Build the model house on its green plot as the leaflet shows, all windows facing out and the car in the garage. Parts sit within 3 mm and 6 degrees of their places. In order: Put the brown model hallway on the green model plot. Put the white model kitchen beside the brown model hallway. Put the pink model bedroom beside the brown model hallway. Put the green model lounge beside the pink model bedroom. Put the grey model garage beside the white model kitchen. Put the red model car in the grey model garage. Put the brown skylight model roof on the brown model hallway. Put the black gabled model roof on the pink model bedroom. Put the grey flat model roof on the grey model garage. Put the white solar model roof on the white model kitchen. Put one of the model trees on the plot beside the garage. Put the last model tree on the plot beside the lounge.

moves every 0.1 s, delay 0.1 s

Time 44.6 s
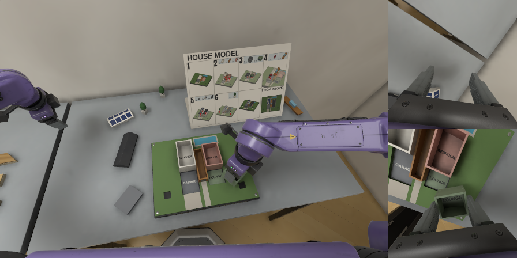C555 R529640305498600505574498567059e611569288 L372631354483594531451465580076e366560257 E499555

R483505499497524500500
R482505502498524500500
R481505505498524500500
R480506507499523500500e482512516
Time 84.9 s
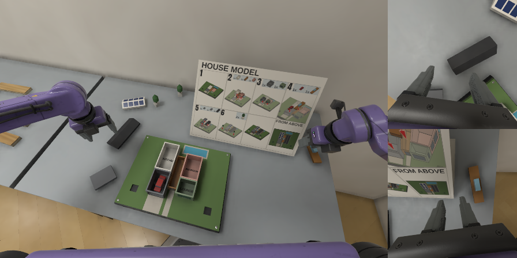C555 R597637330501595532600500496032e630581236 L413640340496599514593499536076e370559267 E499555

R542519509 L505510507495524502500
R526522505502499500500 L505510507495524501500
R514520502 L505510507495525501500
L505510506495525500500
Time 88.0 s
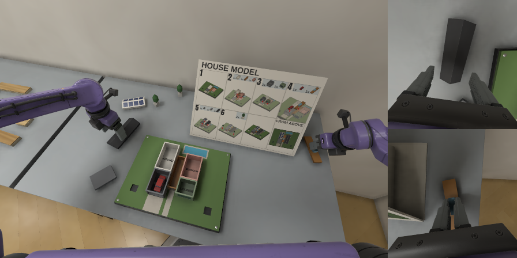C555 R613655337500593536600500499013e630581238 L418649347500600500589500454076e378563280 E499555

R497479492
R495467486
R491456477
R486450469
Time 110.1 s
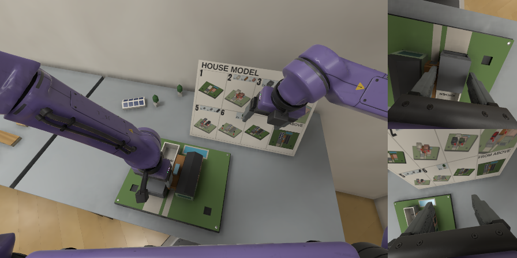C555 R543604328495596529597512478080e620562274 L467646300500600500403500525066e427519282 E499555

L496482503501501500500
L491474509502503500510
L482468519504507500500
L473466528507511500500e453496475
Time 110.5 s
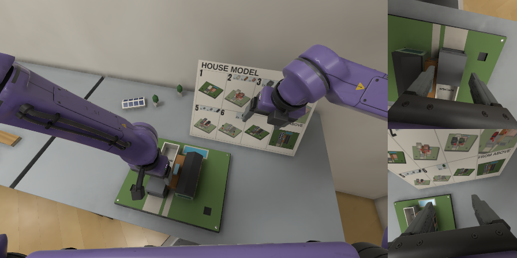C555 R543604328495596529597512478080e620562274 L465640301500600501404500526076e423518279 E499555

L464468537510514501500e450500474
L457473544512516501500e452505475
L453480548513518502500e456509479
L451486551513519504500e461513484
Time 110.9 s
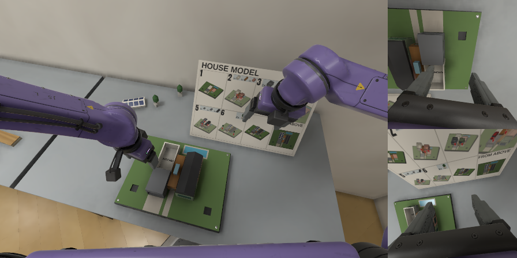C555 R543604329495596529597512478080e620562274 L454630313501599512409496541076e408517271 E499555

L449492552511519506500e465517491
L448496553510519507500e468520496
L447499553507519508500e472523502
L446500552505519509500e475524505
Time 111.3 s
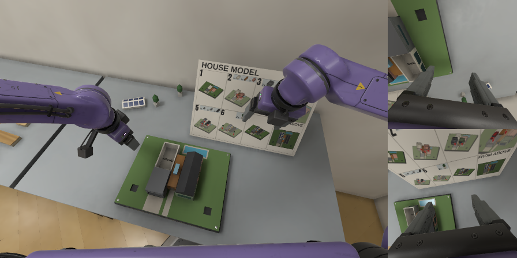C555 R543604328495596529597512478080e620562274 L438627329500597524420486558076e395522267 E499555

L446501552503519510500e479525508
L446502551503519510500e482526511
L446505551503519510500e485526513
L447507551503519510500e488526515
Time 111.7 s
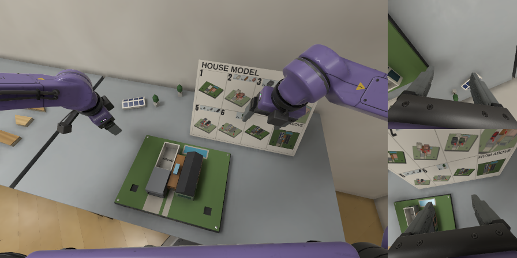C555 R543603328495596529597512478080e620562274 L421628346496596528436476573076e387531269 E499555

L451508547503517509500e491525515
L457508542504515508500e493523514
L468506532504511506500e495518510
L478504522503508504500
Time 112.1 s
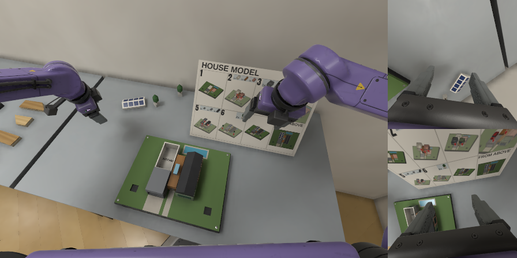C555 R543604328495596529597512478080e620562274 L406630360493595531453469583076e384539273 E499555

L488502512
L495501506
hold
hold
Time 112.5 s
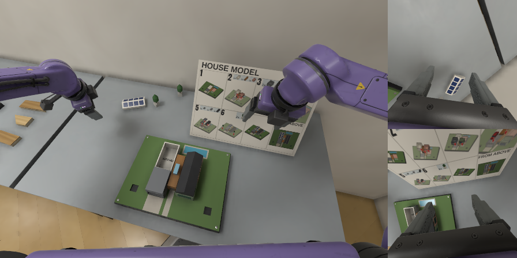C555 R543603328495596529597512478080e620562274 L402631365492594534458466584076e383542275 E499555

hold
hold
B500500495
B500500482
R501500500 L501500500 B500500463
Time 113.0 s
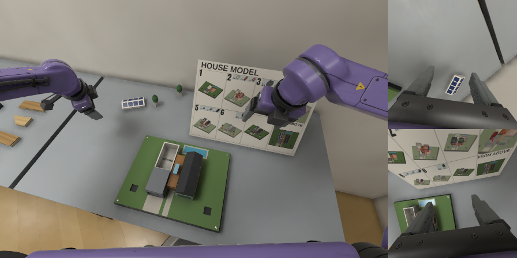C555 R543603329495596529597511478080e620562275 L402631365492594534458466584076e383542274 E499555

L502499501500500501500 B500500446
R503500499 L503499501 B500500438
R503500499 L503499501 B500500439
B500500449
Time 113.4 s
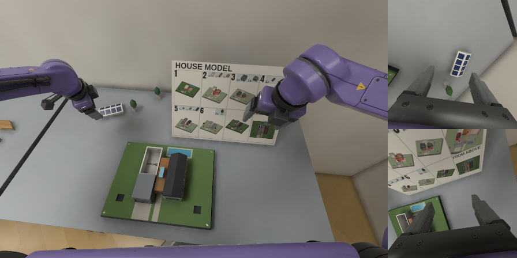C555 R543604328495596529597512478080e618562277 L402631365491594534459466584076e382542272 E499555

L499500499 B500500465
R497499500 B500500485
L497500499
L497500499
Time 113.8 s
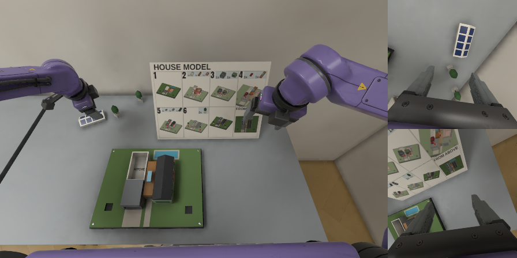C555 R543603328495596529597512478080e620562274 L402631365491594534459466584076e383542275 E499555

hold
hold
hold
hold
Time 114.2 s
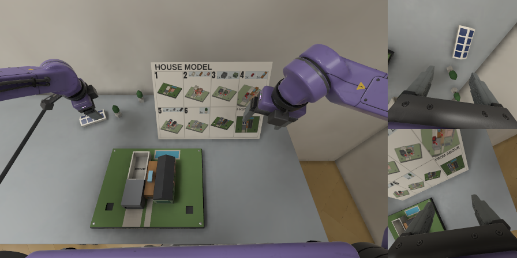C555 R543603328495596529597512478080e620562274 L402631365491594534459466584076e383542275 E499555

hold
L496503502499500500500
L492508504497500499500
L484516510493500498500
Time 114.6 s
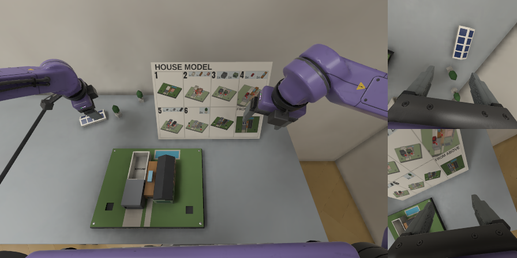C555 R543603328495596529597512478080e620562274 L401631365491594533459466584076e383542275 E499555

L476524515489500497500
L468532520485500497500
L464536521483500496500
L466534519482500495500
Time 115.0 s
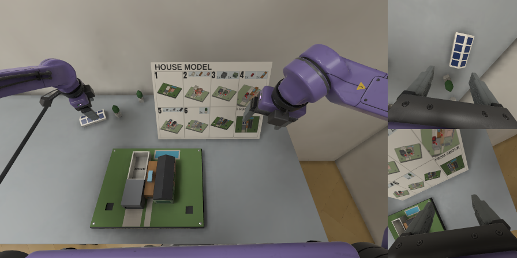C555 R543603328495596529597512478080e620562274 L393639370494598521458478588076e384548282 E499555

L472529516483500495500
L481520511487500496500
L488513507491500497500
hold
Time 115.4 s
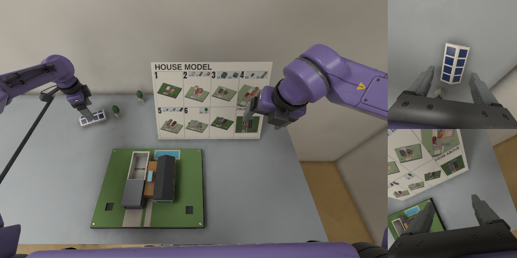C555 R543603328495596529597512478080e620562274 L385648375499600503457497590076e392563293 E499555

hold
hold
L499500500
hold
hold
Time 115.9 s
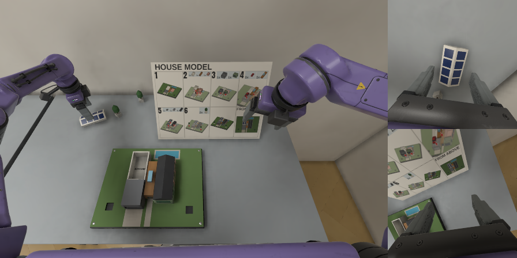C555 R543603328495596529597512478080e620562274 L384649375500600500457500590076e395568296 E499555

L500505500
L500510500
L500520499
L500526499
L499526499
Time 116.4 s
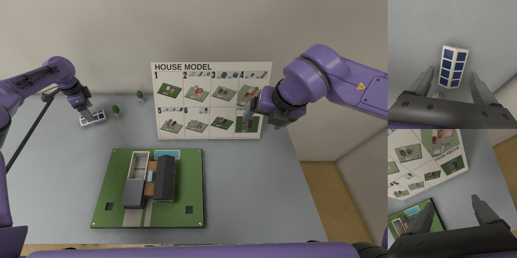C555 R543603328495596529597512478080e620562274 L384652375500600500457500590076e395569297 E499555

L499521500
L500513500
hold
hold
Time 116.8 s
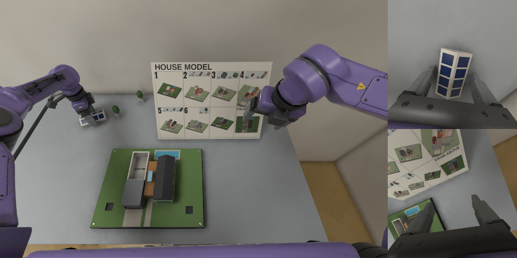C555 R543603328495596529597512478080e620562274 L383659375500600500457500590076e397574298 E499555

L500500500500500500474
hold
hold
hold
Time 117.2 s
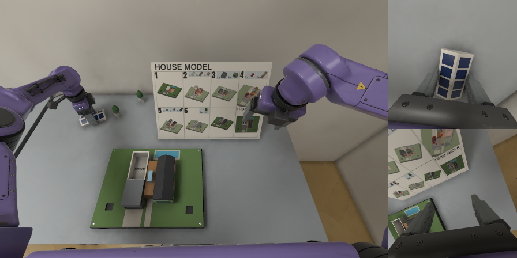C555 R543603328495596529597512478080e620562274 L383660375500600500457500590057e397574298 E499555

L500499499
L501496499
L502491498500499500490
L507481494501496500500
L512471488501493501500
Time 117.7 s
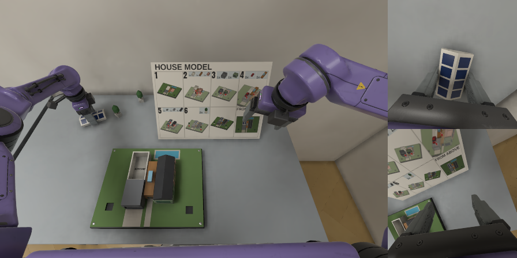C555 R543603328495596529597512478080e620562274 L384659375500600500457500590057e396573298 E499555

L521460480502489501500e478453476
L529455473503486501500
L536456467505483500500
L540462463507480500500
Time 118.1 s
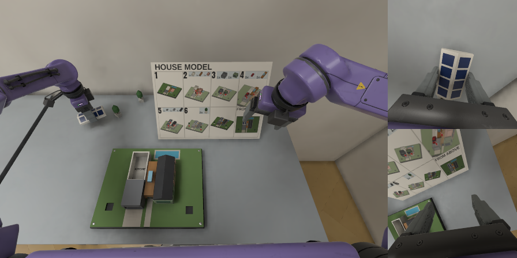C555 R543603328495596529597512478080e620562274 L389648370499600503448497585057e390560291 E499555

L543472460508479499500
L545481458508478499500
L547489456506477498500e501464474
L548495455505476497500e507466479
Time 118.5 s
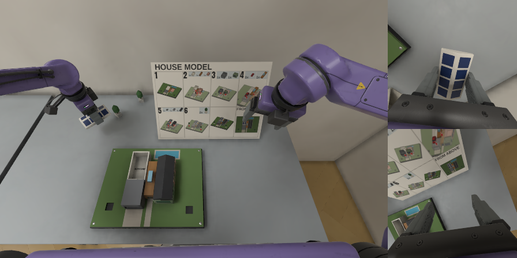C555 R543603328495596529597512478080e620562274 L402638358497599511430490571057e386543280 E499555

L548498455502476496500
L548500454500476495500
L548501454496476495500
L547502453494476495500
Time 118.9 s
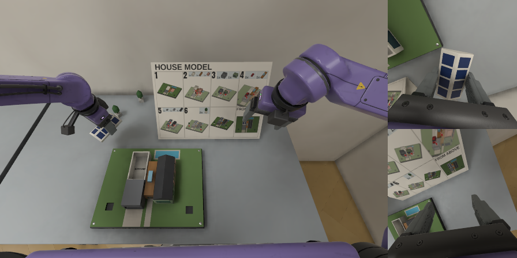C555 R543603328495596529597511478080e620562274 L418636344497599515414490550057e390533275 E499555

L547504453492477495500
L546506453492477496500e529482504
L546508454492477497500e532484506
L544510457493478498500e535486508
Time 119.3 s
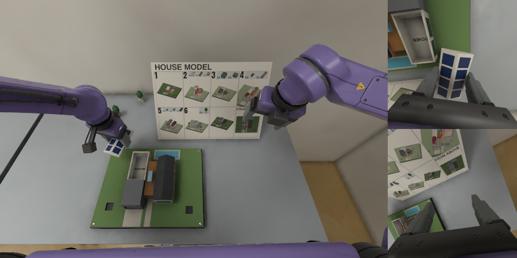C555 R543603328495596529597511478080e620562274 L433638329499600508404497526057e399525274 E499555

L538511463494481499500e535489509
L530512471496485500500e530492509
L519511481e522497508
L510510490499495499500
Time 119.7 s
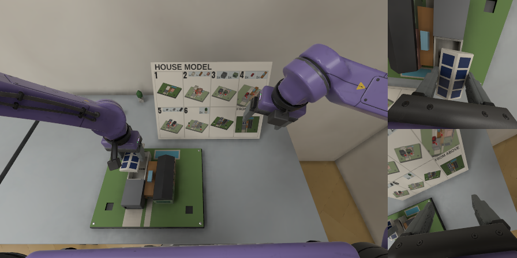C555 R543603328495596529597512478080e620562274 L445641317500600501400499504057e410520277 E499555

L504506496
hold
hold
hold
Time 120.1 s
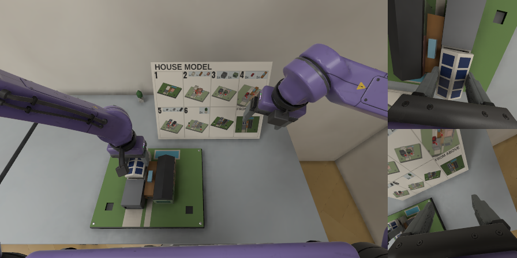C555 R543603328495596529597512478080e620562274 L448643314500600500400500500057e413520279 E499555

L501501499
L501501498500500501500
L500502498
L500502498
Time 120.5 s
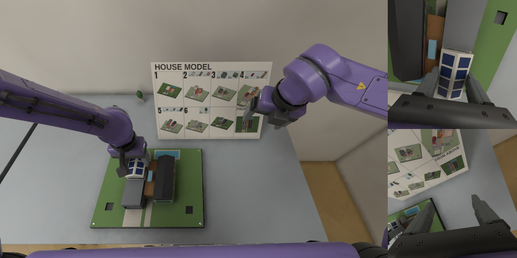C555 R543603328495596529597512478080e620562274 L448644314500600500400500500057e414520279 E499555

L500502499
L500503499
L500504500
L500505500
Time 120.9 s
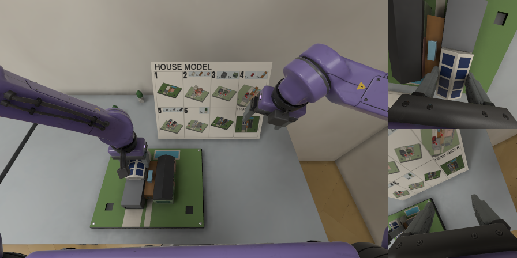C555 R543603328495596529597512478080e620562274 L448644313499600500400499500057e415520279 E499555

hold
hold
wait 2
L500501500
L500502500
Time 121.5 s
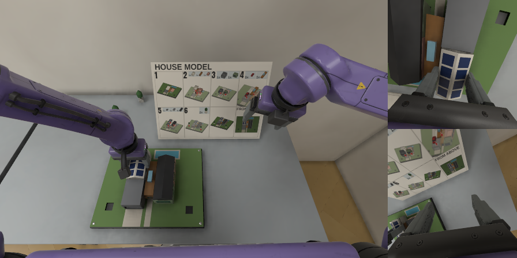C555 R543603328495596529597512478080e620562274 L448646313500600500400500500057e415521280 E499555

L500502500500500499500
L500502500500500499510
L500501500500500500509
L500500500500500500500
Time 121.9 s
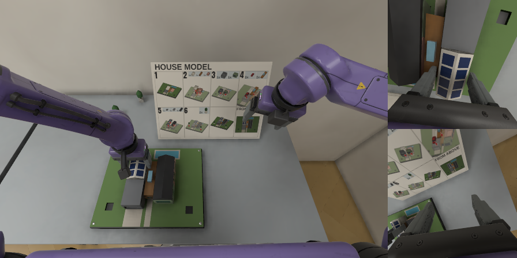C555 R543603328495596529597512478080e620562274 L448646313500600500400500500067e415521281 E499555

L500496500
L500490500
L499482502
L498476506501501500500
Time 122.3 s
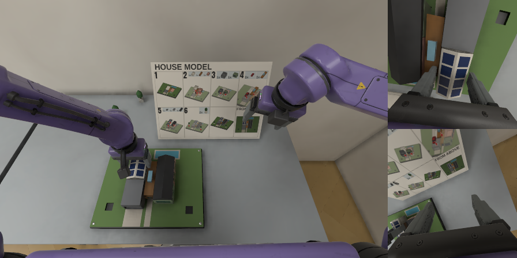C555 R543603328495596529597512478080e620562274 L448645313500600500400500500066e415521280 E499555

L497473517504502499500
L494474529507504498478
L491478546511505498500e483503494
L488483558514507498500e485508501
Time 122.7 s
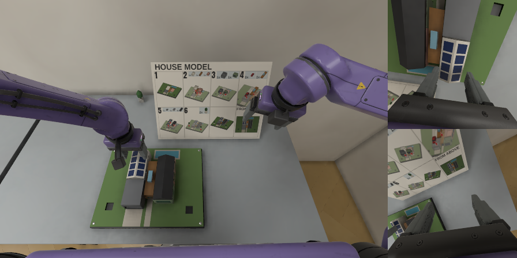C555 R543603328495596529597512478080e620562275 L447636319501600505400501502045e411519275 E499555

L486489567515508499500e489512509
L484493571516508500500e493514514
L484495572515508501500e494518519
L484497572513509502500
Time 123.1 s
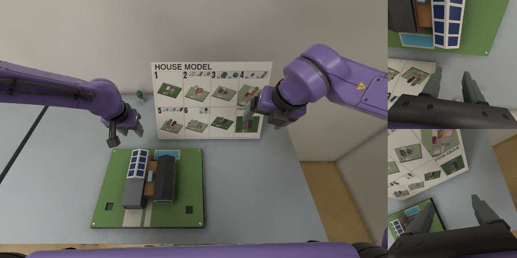C555 R543603328495596529597512478080e620562274 L443633340504598520401501511044e406522277 E499555

L484498571510509502500
L484500571508509501500
L484502571507509499500
L485505570508509498500e489544527
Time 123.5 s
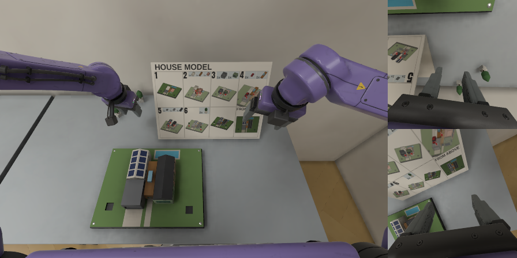C555 R543603328495596529597512478080e620562274 L438632363505595530402498521044e404530284 E499555

L486510569508509496500
L486515566509509496500
L487519560509507496500
L489521552509506496500
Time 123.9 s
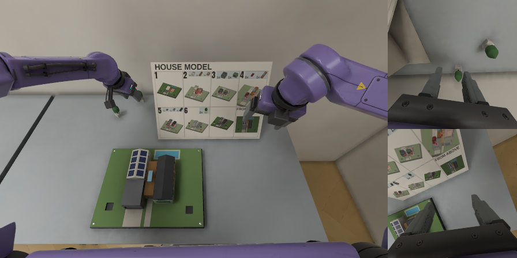C555 R543603328495596529597512478080e620562274 L433635385512592537405500531044e401545293 E499555

L492518538508505497500
L495514526
hold
L500504506
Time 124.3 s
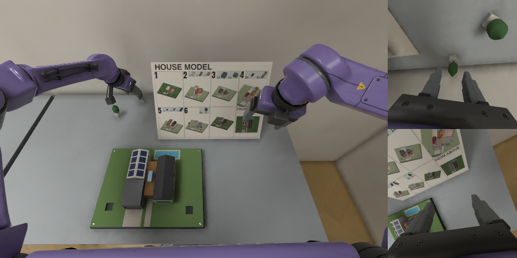C555 R543603328495596529597512478080e620562274 L430641397516589543407500536044e402558299 E499555

hold
L500500501501500500500
hold
hold
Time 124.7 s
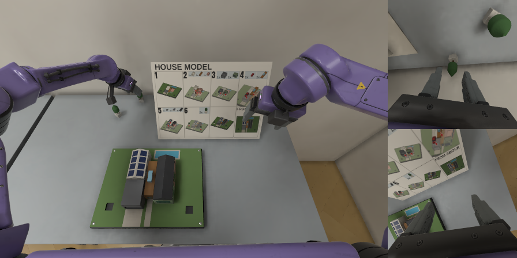C555 R543603328495596529597512478080e620562274 L430641398517588544407500536044e403559299 E499555

hold
L500503501
L501507504500501500500
L503514508500502500500
L504521511500503500500
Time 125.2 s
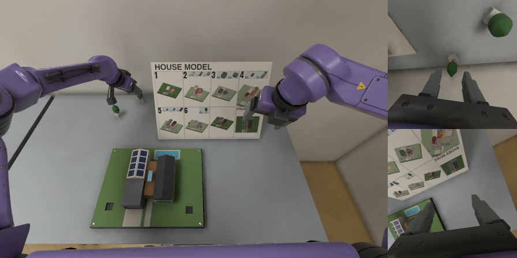C555 R543603328495596529597512478080e620562274 L430642399517588544407500536044e403560300 E499555

L505526514
L505528514
L505524511
L504518508
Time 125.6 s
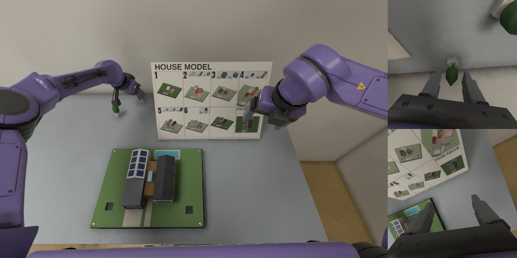C555 R543603328495596529597512478080e620562274 L432650403518588543408500539044e407568303 E499555

hold
hold
L500501501
L500500500500500500474
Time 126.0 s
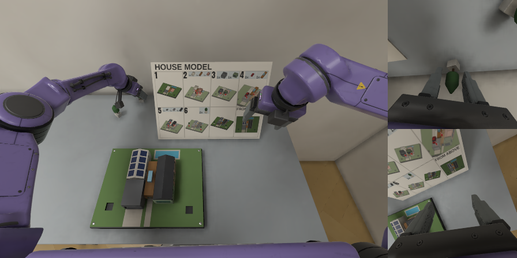C555 R543603328495596529597512478080e620562274 L433654405518588543408500538044e410573304 E499555

hold
L500500500
hold
hold
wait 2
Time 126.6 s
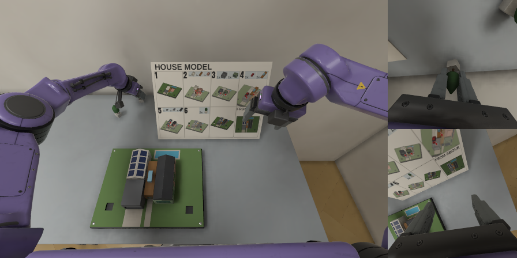C555 R543603328495596529597512478080e620562274 L433654405518588543408500538025e410573305 E499555

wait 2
L500497499500501500490
L500493496500502500500
L500486487500505500500
L499480477500509501500
L499476463500515502500e463470480
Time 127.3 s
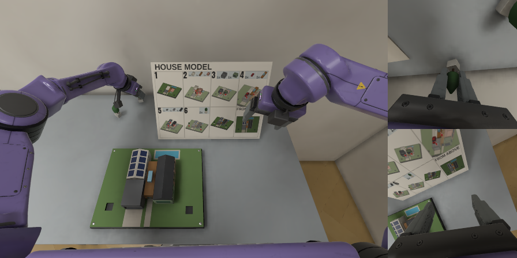C555 R543603328495596529597512478080e620562274 L433652403519588543409500541024e409571304 E499555

L499475451499519503500e457468472
L499477443499523504500
L499480439499524505500
L499486438499524507500
